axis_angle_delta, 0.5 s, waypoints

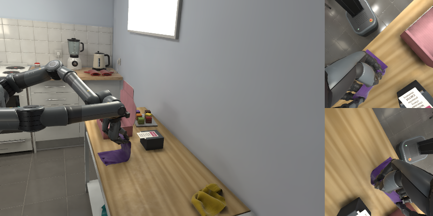R 742 -42 919, 64 42 -64, -54 -34 -77, 0, tips 16 41 124, 24 51 125, 6 51 126, -13 48 121. L 701 57 918, 75 11 -65, 64 11 76, 0, tips 18 -47 119, 25 -60 124, 6 -58 124, -13 -55 121. Base. Camera 672 -1138 1478, 21 92 -32, 98 -19 9

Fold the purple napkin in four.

right position: -2.3 -1.1 -2.0; rotation: 0.34 0.94 -0.01 2.6; thumb: 0.6 3.3 -1.7; index: -0.2 -2.0 -1.0; middle: 0.0 -1.4 -0.7; ring: 0.0 0.0 0.0
left position: -2.3 -1.1 -1.9; rotation: -0.88 0.47 0.02 2.3; thumb: 0.3 -1.7 -0.9; index: -0.1 1.4 -0.6; middle: 0.0 0.8 -0.4; ring: 0.0 -0.1 0.0
base: 0.0 0.0 0.0
